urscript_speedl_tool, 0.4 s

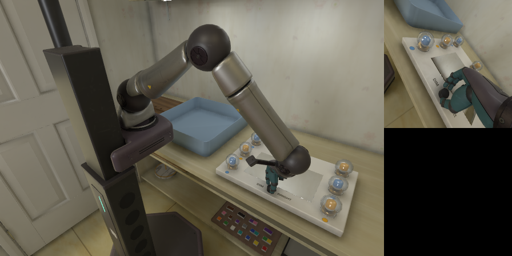R 253 552 533, 0 100 0, 21 0 98, 27, tips 15 23 124, 24 65 125, 5 66 125, -10 40 58, -22 41 52. Base. Camera 606, -3 49 87, 100 5 0

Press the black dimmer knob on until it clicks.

speedl(in_tool([0.010, 0.002, -0.159, 0.00, 0.00, 0.00]), a=5)
rq_move(44)
set_thumb([0.000, -0.055, 0.002])
set_index([0.000, 0.067, 0.001])
set_middle([0.003, 0.066, 0.000])
set_ring([0.000, 0.000, 0.017])
set_little([0.001, -0.002, 0.011])
set_base([0.000, 0.000, 0.000])
